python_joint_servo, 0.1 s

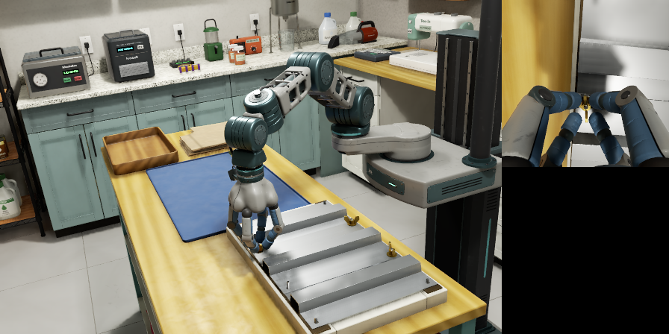R joints 22 -55 49 62 0 69 -107, 632 216 66, 0 0 -100, -77 63 0, 21, tips 0 -20 158, 20 0 157, 0 20 158, -20 0 157. Torso joints 580. Base. Camera 953 1156 650, -30 -88 -37, -93 36 -9
arm.servo_j([0.381, -0.968, 0.855, 1.081, 0.000, 1.207, -1.868])
arm.gripper.move(0.021)
arm.move_thumb(0.000, -0.020, 0.158)
arm.move_index(0.020, 0.000, 0.157)
arm.move_middle(0.000, 0.020, 0.158)
arm.move_ring(-0.020, 0.000, 0.157)
torso.move(0.580)
base.move(0.000, 0.000, 0.000)

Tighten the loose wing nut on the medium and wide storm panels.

arm.servo_j([0.395, -0.986, 0.874, 1.074, -0.001, 1.196, -1.532])
arm.gripper.move(0.011)
arm.move_thumb(0.000, -0.016, 0.158)
arm.move_index(0.015, 0.000, 0.157)
arm.move_middle(0.000, 0.015, 0.158)
arm.move_ring(-0.016, 0.000, 0.158)
torso.move(0.581)
